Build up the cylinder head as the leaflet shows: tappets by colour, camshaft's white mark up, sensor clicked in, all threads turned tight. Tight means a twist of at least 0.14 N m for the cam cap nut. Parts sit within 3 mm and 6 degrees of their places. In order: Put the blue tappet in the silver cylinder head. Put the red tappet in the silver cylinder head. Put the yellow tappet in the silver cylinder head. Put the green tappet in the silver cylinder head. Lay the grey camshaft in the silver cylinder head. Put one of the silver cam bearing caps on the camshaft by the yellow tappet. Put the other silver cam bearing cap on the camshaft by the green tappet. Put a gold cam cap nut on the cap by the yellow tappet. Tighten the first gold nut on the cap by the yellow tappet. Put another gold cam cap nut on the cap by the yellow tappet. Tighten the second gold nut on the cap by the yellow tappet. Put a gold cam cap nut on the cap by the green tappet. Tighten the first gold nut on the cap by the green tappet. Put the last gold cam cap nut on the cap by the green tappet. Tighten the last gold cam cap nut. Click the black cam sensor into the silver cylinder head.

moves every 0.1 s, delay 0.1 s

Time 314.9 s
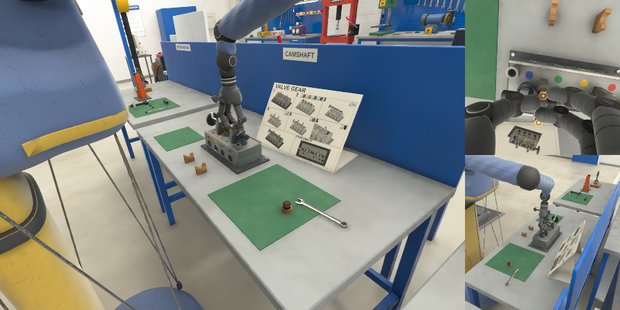C528 R485600491500600500441500581000t500486659i515514661m485500654e552473418

R498499500500513500500
R498499500500514500500i500480488
R497499500500514500500
R497499500500513500500
R496499500500513500500t500522485i500477487m500494497
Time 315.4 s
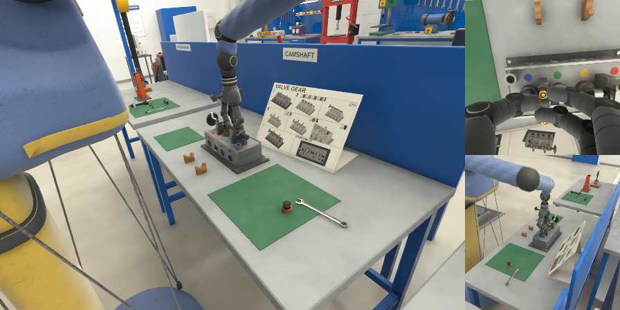C528 R485600491500600500461500592000t500486659i515515661m485499654e552475417

R496499500500513500500e501502498
R496499500500513500500e500494501
R495499500500513500500e499486504
R495499500500513500500e499490503
R494499500500512500500e500500500
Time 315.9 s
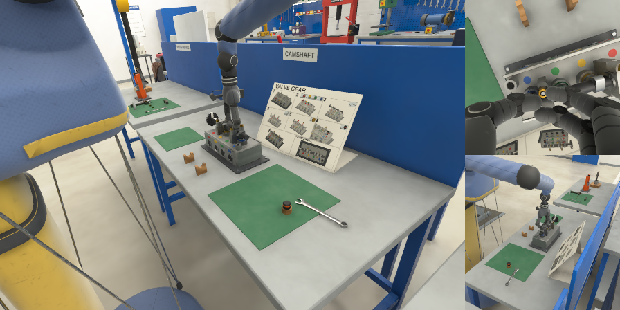C528 R486600491500600500486500599000t500487660i515513661m485499655e552471418

R494499499500512500500t500522484i500478488m500493496e501503498
hold
R494500500500503500500
Rt500521484i500477487m500492495
hold
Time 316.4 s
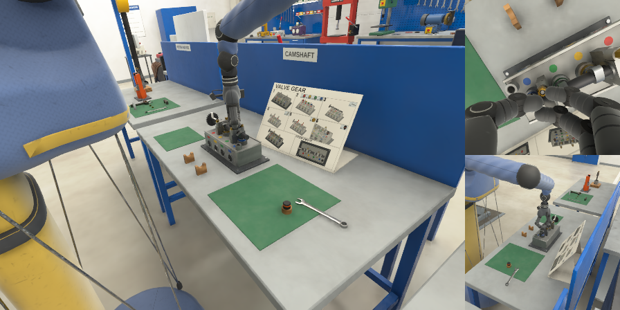C528 R486600490501600500497500600000t500490659i515513661m485500656e552471418

Ri500479488
Rt500514489i500484491m500497498
Rt500502496i500495496m500508502
Rt500493499i500503498m500516504
Rt500491500i500505498m500516504
Rt500492501i500505500
hold
Rt500499500i500501501
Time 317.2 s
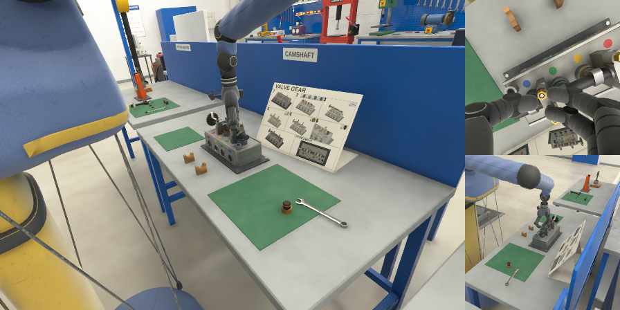C528 R485600491500600500497500600011t500482659i515516659m485515660e552472418

R500499500500497500500t500501499
R500499501500480500500t500501500
R499499503500461500500t500501500i500499500
R497498503500452500500e498487506
R496498503500454500500
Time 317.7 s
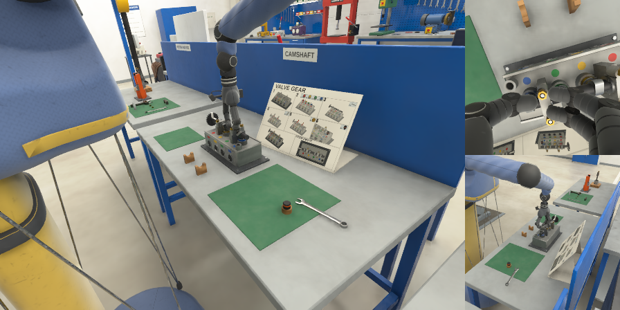C528 R485600491500600500469500595013t500481659i515517660m485517660e551470419

R497498502500470500500
hold
hold
hold
R498499499
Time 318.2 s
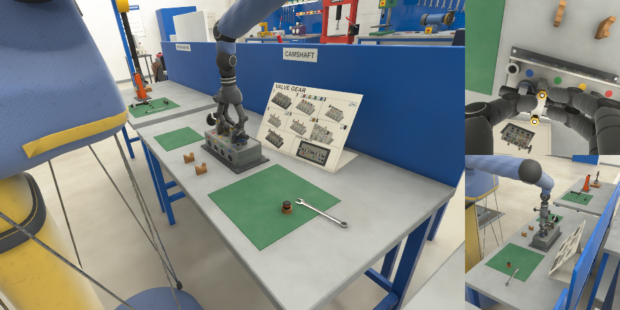C528 R485600492500600500431500573012t500482658i515517660m485517660e550466421

R498499499500501500500t500504500i500496500m500496500
Rt500505500i500495500m500495500
R498499500i500495500
Rt500499500i500498500m500495500
Ri500500499m500495500
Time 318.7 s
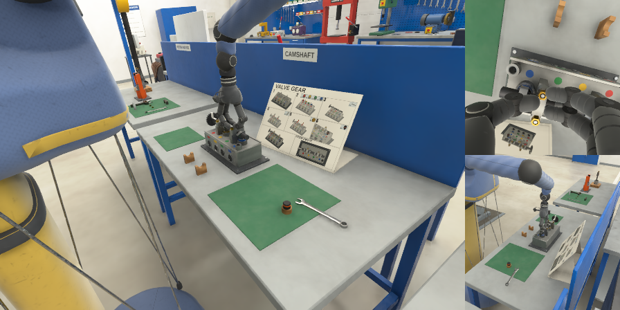C528 R485600491500600500432500573006t500485659i515514661m485513660e551467420

Rm500495500
Rt500504498i500496498m500498499
Rt500512493i500489495m500493495
R499499500500501499500t500519488i500483491m500488491
R499499500500505500500t500521486i500481489m500488492
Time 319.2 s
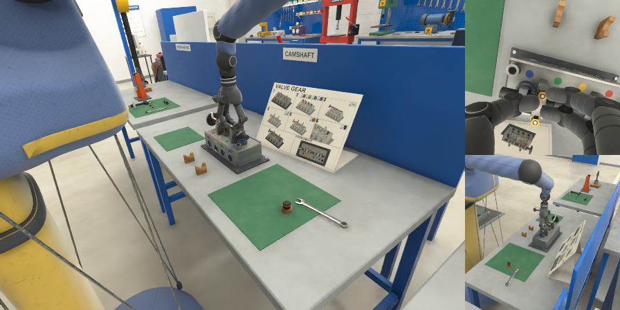C528 R484600491500600500432500573002t500485659i515513660m485506658e551467420

R498499500500510500500t500521486i500479489m500492496
R498500500500513500500t500521485i500478488
R498500500500513500500e501502499
R498500500500513500500
R498500500500513499500
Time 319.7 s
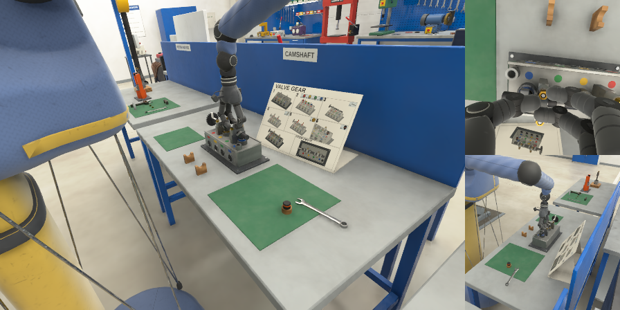C528 R485599491500600500444499583000t500486659i515515662m485499654e551467420

R497500500500509499500
hold
hold
R497500500500501500500t500516490i500482490m500496498
Rt500506497i500493497m500499499
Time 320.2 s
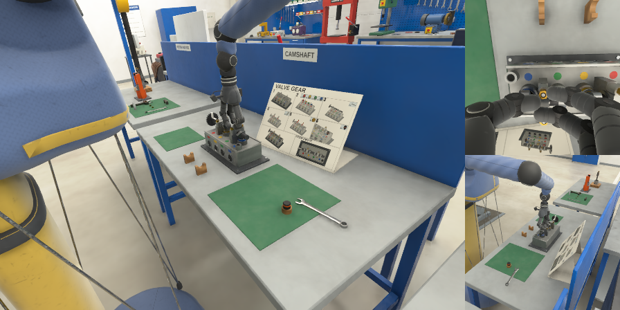C528 R485599491500600500454500589000t500486659i515515662m485499654e551468419

Rt500499500i500501500m500501500
Rt500498500i500502500m500502500
Rt500496500i500504500m500503500
Rt500495500i500505500m500511502
Rt500497500i500501499m500513504
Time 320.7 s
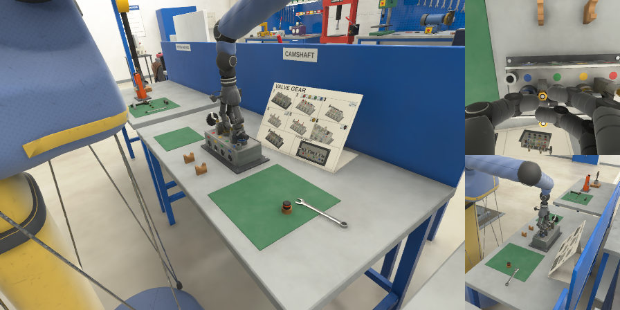C528 R485600491500600500455500589002t500484660i515516662m485501655e551468420

R499499500t500500499i500499498m500511504
R499498500m500507503
R498494500i500498499
R498488500t500501500m500502501
R499481501
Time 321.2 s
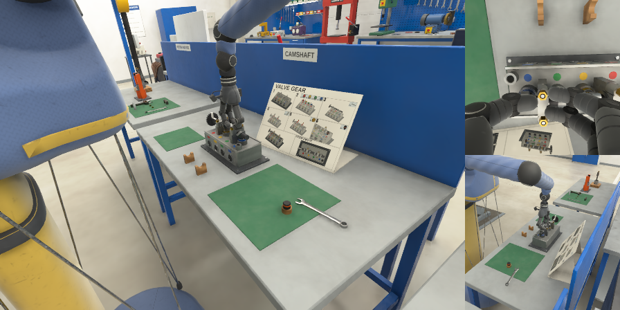C528 R485598491500600500455500589011t500482659i515517660m485515659e551467419

R499477501
R498480500
R498485500
R499492500
R499497500
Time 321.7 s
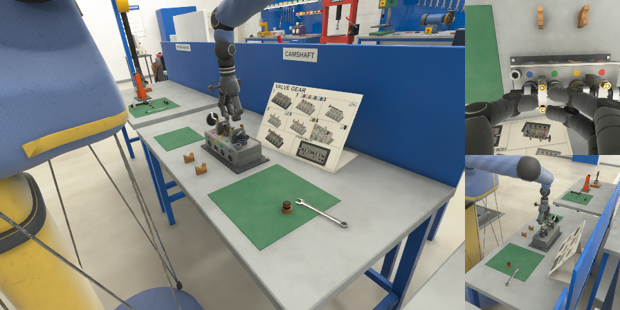C528 R485590491500600501455500589011t500482659i515516660m485515660e552462418

hold
hold
Rt500497503i500503503m500504503
Rt500482514i500518514m500519514
Rt500458521i500545521m500546521
Rt500440515i500560515m500560515
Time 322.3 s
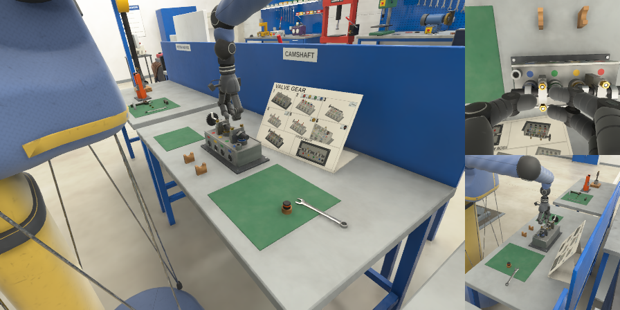C528 R485589491500600500455500589022t500477665i515522666m485522666e552462418

Rt500450504i500552503m500552503
Rt500471497
Rt500486496i500513496m500513497
Ri500505498
hold
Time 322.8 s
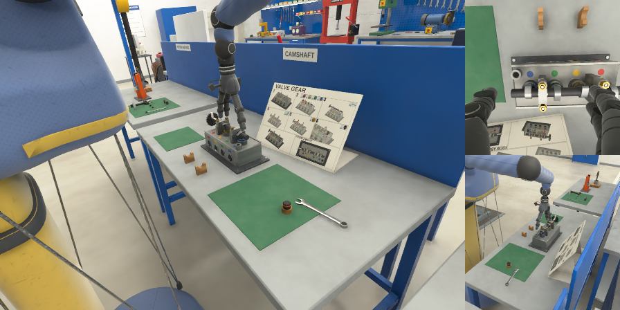C528 R485589491500600500455500589152t500411678i515588679m485588679e552462418

R499498497t500507500i500492500m500492500
R501497491t500512500i500488500m500488500
R505494481500499500500t500511499i500489499m500489499e507494483
R509491469500497500500t500508499i500490499m500490499
R514491456500496500500t500506500i500489500m500489500
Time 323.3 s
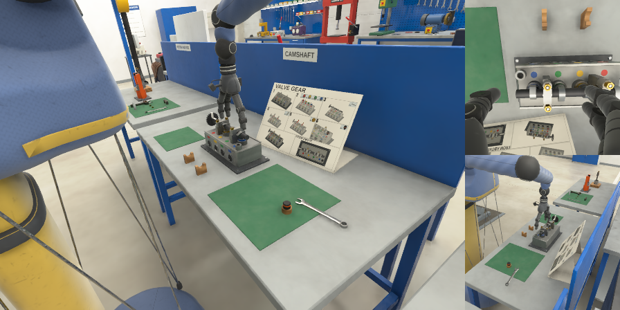C528 R486588487500600500454500589135t500420677i515578678m485578679e553461414

R518495445499495500500t500506500i500488500m500488500e519496446
R521501440499493500500t500506500i500487500m500488500e518499440
R522508438499492500500t500507500i500488500m500488500e517503435
R522514440500492500500t500508500i500488500m500488500e514507433
R523518440499492500500t500508500i500488500m500488500
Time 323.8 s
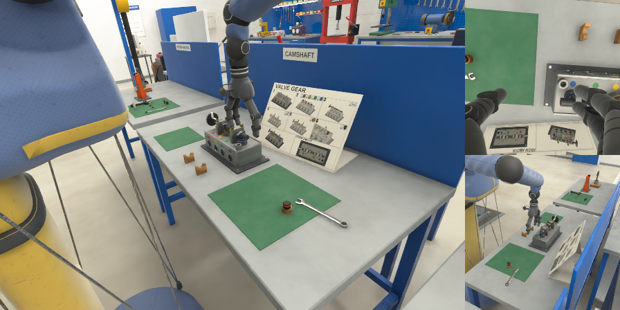C528 R498589456500600501444500583104t500432677i515558678m485559678e564459379

R523520441499492500500t500509500i500488500m500488500
R523519441499491500500t500509500i500488500m500488500
R523519440499491500500t500510500i500488500m500488500
R522518440500492499500t500510500i500488500m500488500e495508425
R521519442500493499500t500510500i500488500m500488500e491507427
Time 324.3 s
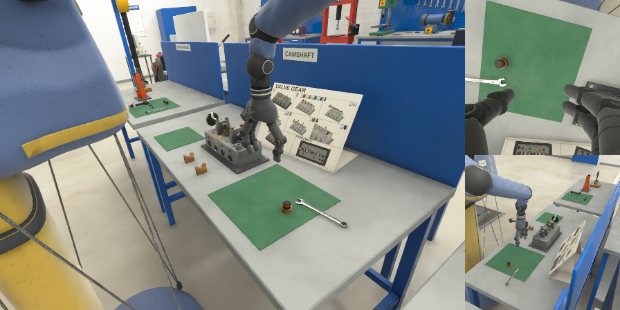C528 R511599427499600500432499573075t500444677i515542678m485542678e567466348

R521520444500494499500t500511500i500488500m500488500
R517522454499495500500t500512500i500495500m500495500e486518437
R511524468499497500500t500512500i500496500m500495500e487524455
R507523482499498499500t500513500i500498500
R502518492500499499500t500504499i500497500m500496500
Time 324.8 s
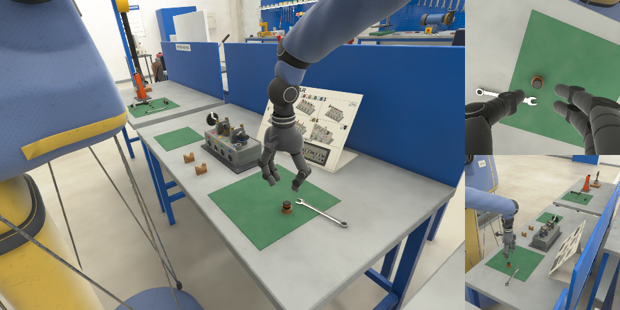C528 R522612400499600500425500566041t500464677i515528678m485528678e561475314

R499511499t500513496i500488497m500488497
Rt500503499i500499499m500498499
Rt500513497i500493498m500493498
Rt500499502i500505502m500506502
R499499500
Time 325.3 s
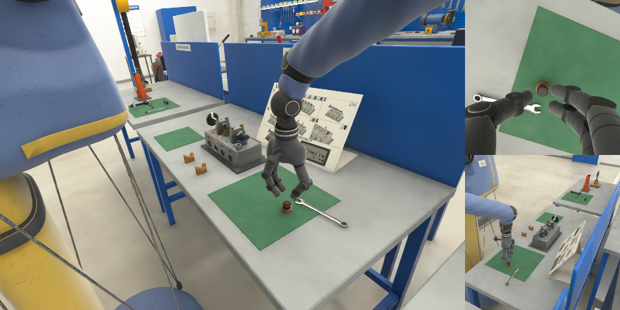C528 R522616399500600500424500565023t500475675i515521676m485521677e560476314

R500502501m500506501
R502507503
R503514503
R503520502i500501500
R501520501t500505500i500495500m500495500
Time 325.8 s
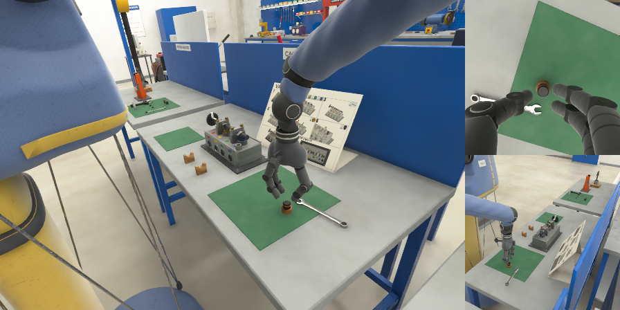C528 R524621400500600500424500566030t500473677i515525678m485526678e561480316

R499515500
R498508500t500505500i500494500
Rt500505500i500494500m500495500
Rt500505500i500494500
Rt500505500i500494500m500495500
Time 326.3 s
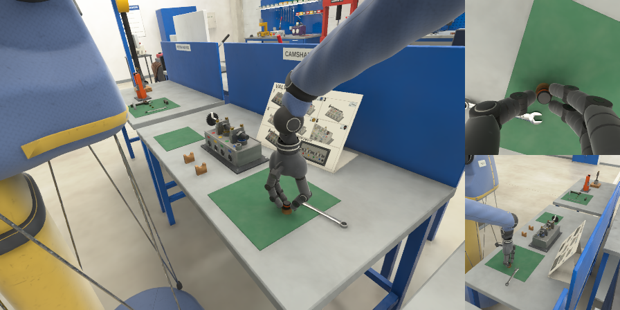C528 R524627400500600500424500565016t500480677i515518679m485520678e561482317

Rt500500499i500499499m500495500
Rt500507498i500494498m500496499
Rt500520492i500485494m500488495
R499496500t500526488i500480492m500483493
R499489500m500483492
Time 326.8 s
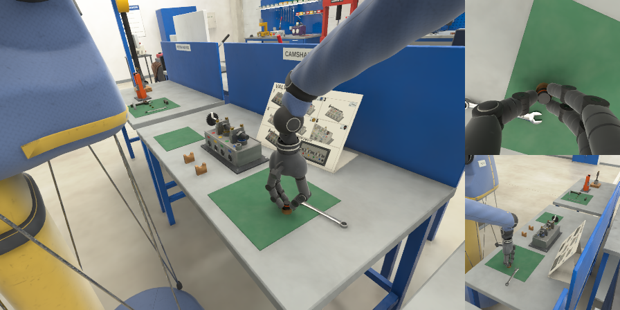C528 R524627400500600500424500565011t500483677i515516678m485517678e561482317

R498481502i500479491m500482492e500489496
R497474504
R493469513
R487468526t500526487i500477490m500479491
R481468541499499500500t500529485i500475489m500477490e513487545
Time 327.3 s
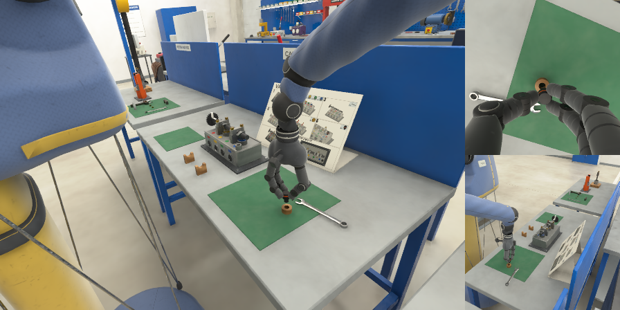C528 R522615404500600501424500566010t500483676i515516678m485517678e562476320

R476469552t500532482i500472487m500474488e515485561
R473470558t500529485i500475489m500477490e512488569
R471472559499500501500t500528485e508490569
R471475559499499501500t500524488i500479491m500481492e505489570
R472475560t500523489i500480491m500482492
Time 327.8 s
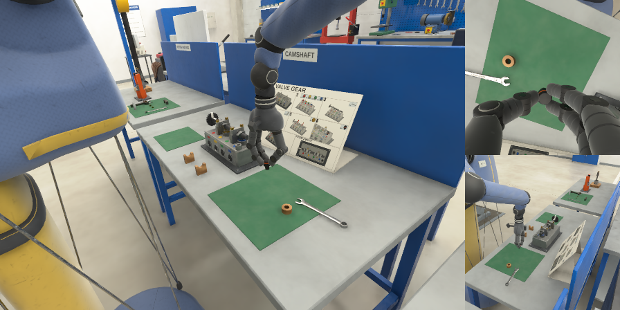C528 R511602429500600500424500565009t500484676i515515678m485517678e567471349

R471477561
R471479559500499501500e492489565
R472484558e489491562
R475491553t500524488i500479491m500480491e488497554
R480501540
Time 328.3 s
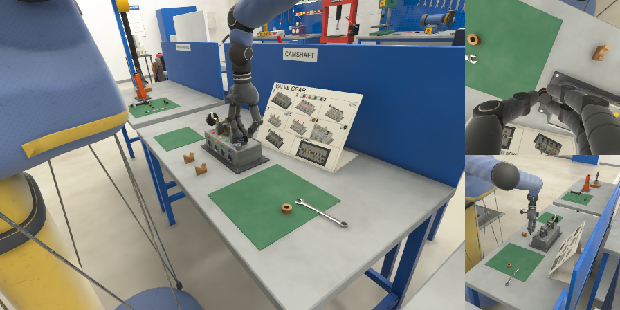C528 R494591463499600498423500564010t500483676i515516678m485517678e561465394

R487509528t500523489i500480491m500482492
R493515514t500524488i500479491m500481491
R497515505
R498511500t500524489m500481492
Rt500523489i500480491m500482492
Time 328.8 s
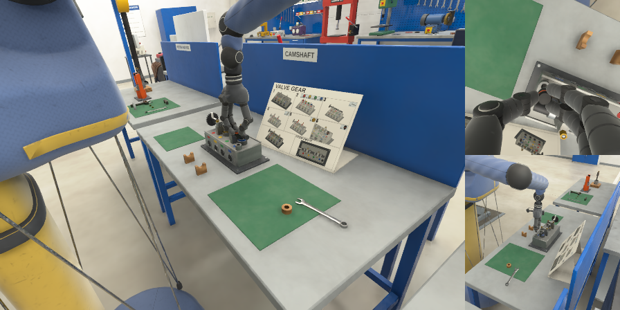C528 R489597473498600498423500564010t500483676i515516678m485517677e558470402

R498500500
hold
hold
R499504501
R499509501
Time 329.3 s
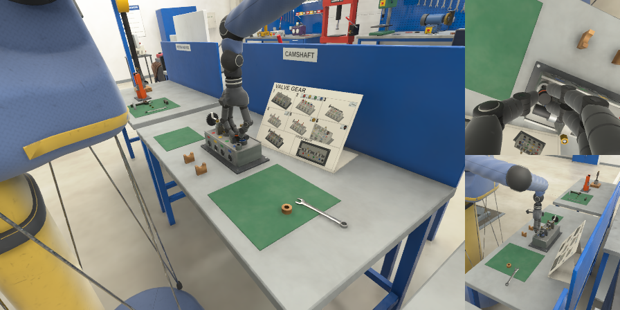C528 R489598473498600499423499564010t500483676i515516678m485517677e558471402

R499512501
R499512500
R499512500e500508499
R499511500e500507499
R499511500t500526487i500477490m500479491e500507499
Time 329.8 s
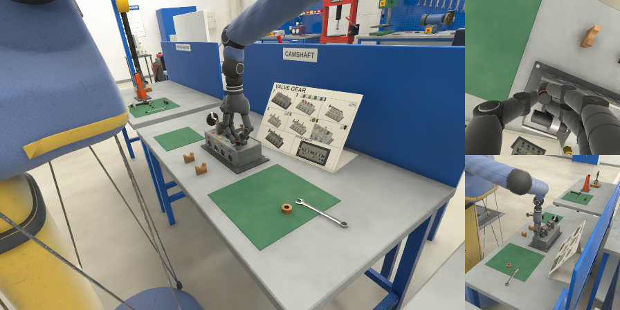C528 R489604474498600499423499564010t500483676i515516678m485517677e558475403

R498512499t500529485i500475489m500476489
R499512500t500532483i500473488m500475489
R499515500t500532482
R499515500
Rm500476490
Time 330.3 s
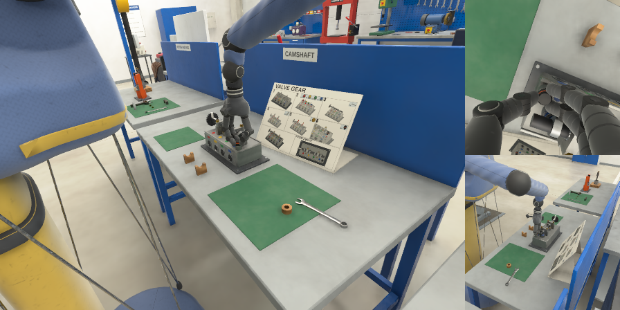C528 R489607474498600500423499564009t500484675i515515677m485516677e558476403

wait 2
R499509500
R499505500
R499500500
R499497500
R499497500
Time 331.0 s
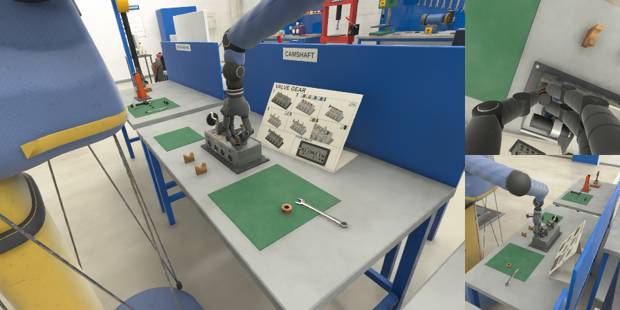C528 R489606474498600499423499564009t500484675i515515678m485516677e558477403

R499497500
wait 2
Rt500517493i500486495m500487496
Rt500499500i500499500m500499500
R499494500t500499500i500501500m500501500
R499488500t500498499i500502499m500502499
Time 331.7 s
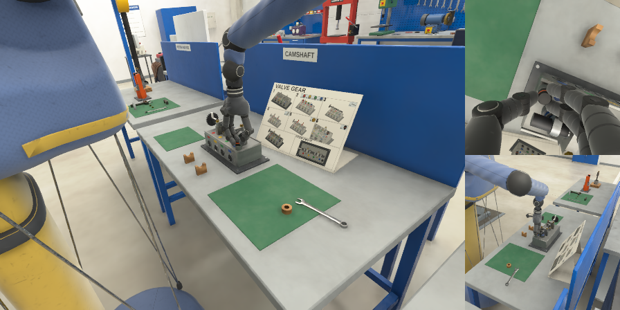C528 R489605473498600499423499564013t500481676i515517679m485518678e558476403

R499479500t500497499i500503499m500503499
R498472500t500496500i500506499m500504500e502480497
R498464500t500496501
R498456501t500497501m500503501
R499455501e500464496
